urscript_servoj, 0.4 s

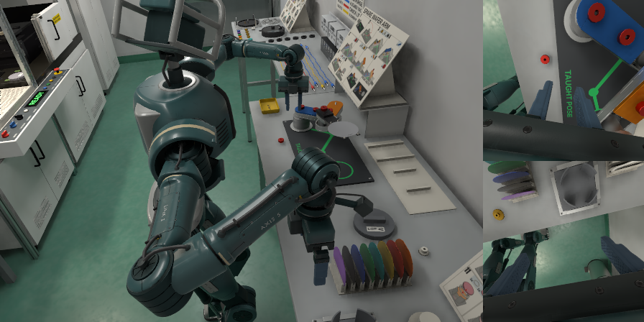R joints 95 99 -71 121 102 -110 24, 284 -445 263, 0 0 -100, -1 -100 0, 110. L joints 88 71 -86 113 -89 92 -65, 406 328 159, 0 -1 -100, 96 -28 0, 34. Torso joints 441. Base. Camera 157 -886 837, 2 80 -60, 99 -8 -9
servoj([1.6560, 1.7308, -1.2440, 2.1049, 1.7758, -1.9251, 0.4160]) # right
rq_move(0) # right
servoj([1.5383, 1.2407, -1.5025, 1.9721, -1.5574, 1.6036, -1.1267]) # left
rq_move(177) # left
set_torso([0.441])
set_base([0.000, 0.000, 0.0000])

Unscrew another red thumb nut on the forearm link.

servoj([1.6563, 1.7302, -1.2440, 2.1036, 1.7757, -1.9248, 0.4153]) # right
servoj([1.6506, 1.0233, -1.4734, 1.7090, -1.4991, 1.7271, -1.9788]) # left
set_base([0.000, 0.000, -0.0001])
